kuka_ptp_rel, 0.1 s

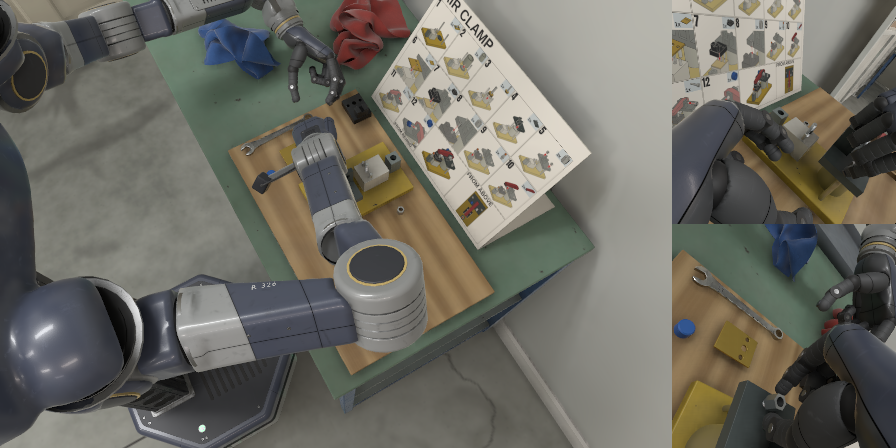R joints 15 92 -122 90 78 -20 -1, 465 55 121, 21 -3 -98, 14 99 0, 8, tips 15 30 124, 15 63 125, 7 43 74, -10 41 66, -21 39 59. L joints 45 52 -65 44 116 -84 -28, 517 174 139, -49 -74 -46, -83 56 0, 51, tips 15 -14 124, 23 -79 125, 7 -80 126, -10 -40 65, -21 -39 59. Torso joints 696. Base. Camera 267 -411 1049, 16 33 -93, 88 -48 -2

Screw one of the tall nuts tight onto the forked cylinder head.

R: PTP_REL {A1 1.30, A2 -2.33, A3 2.61, A4 -1.50, A5 6.61, A6 -2.73, A7 -12.37}
R: GRIP(8.1)
L: GRIP(50.3)
